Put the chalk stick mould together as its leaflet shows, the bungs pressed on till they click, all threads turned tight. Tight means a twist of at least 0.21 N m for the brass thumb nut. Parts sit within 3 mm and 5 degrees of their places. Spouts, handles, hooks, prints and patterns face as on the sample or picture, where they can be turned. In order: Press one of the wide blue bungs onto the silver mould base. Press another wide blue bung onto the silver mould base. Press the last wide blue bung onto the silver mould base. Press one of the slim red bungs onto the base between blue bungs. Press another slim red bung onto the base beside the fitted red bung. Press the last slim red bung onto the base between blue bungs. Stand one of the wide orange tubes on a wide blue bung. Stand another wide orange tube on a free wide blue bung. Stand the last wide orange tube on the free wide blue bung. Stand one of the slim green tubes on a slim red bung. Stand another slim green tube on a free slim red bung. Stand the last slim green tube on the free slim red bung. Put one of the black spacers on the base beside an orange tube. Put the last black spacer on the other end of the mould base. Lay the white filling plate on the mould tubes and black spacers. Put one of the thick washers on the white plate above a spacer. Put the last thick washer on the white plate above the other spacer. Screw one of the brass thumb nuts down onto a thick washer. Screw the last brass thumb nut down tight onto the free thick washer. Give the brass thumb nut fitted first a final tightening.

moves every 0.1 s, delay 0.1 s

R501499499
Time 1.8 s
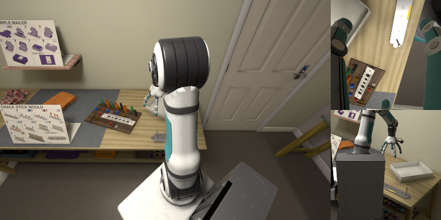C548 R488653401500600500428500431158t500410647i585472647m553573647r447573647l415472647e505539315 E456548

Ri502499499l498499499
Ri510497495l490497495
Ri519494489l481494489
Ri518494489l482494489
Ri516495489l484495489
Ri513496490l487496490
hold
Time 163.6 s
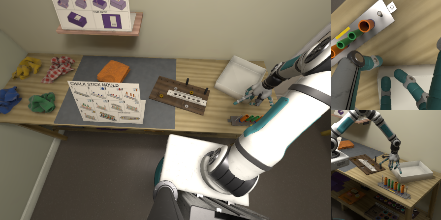C564 R627688361497600498504503600029t500477646i613464629m514518646r487518647l387464629e584554305 E512564

R456502527
R455503527501502500500
R455503528
R456504528500501500500
R456505527500502500500
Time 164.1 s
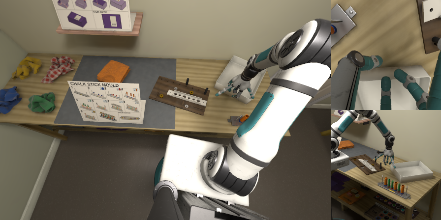C564 R603690376498600498507502600029t500477646i613464629m514518646r487518647l387464629e573555312 E512564

R456505527501502500500
R456505527501502500500
R456506527
R457506527501501500500
R457507528501502500500
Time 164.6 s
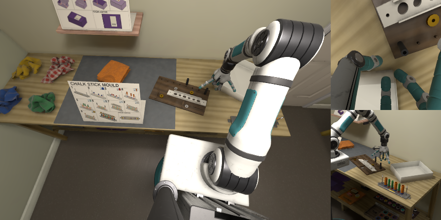C564 R579693391499600498510502599029t500477646i613464629m514518646r487518647l387464629e563561321 E512564

R457507527501502500500
R457508527501502500500
R457508527
R458509526501501500500
R462509524501502500500
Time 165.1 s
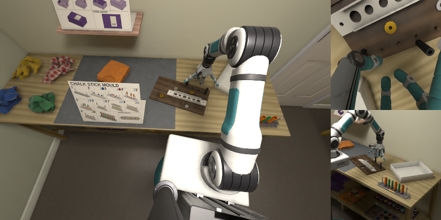C564 R558697405500600499513501599029t500477646i613464629m514518646r487518647l387464629e554568328 E512564

R467508520
R474507516501501500500
R482506511
R490505506
R496502502
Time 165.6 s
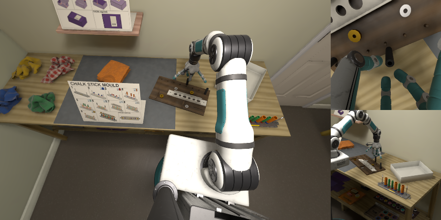C564 R542702415500600500515500599029t500477646i613464629m514518646r487518647l387464629e546578334 E512564

hold
hold
hold
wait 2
R503499498
hold
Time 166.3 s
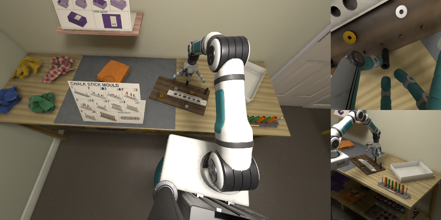C564 R541703416500600500515500599029t500477646i613464629m514518646r487518647l387464629e545579334 E512564

hold
hold
R500510499
R500521499
R500523499
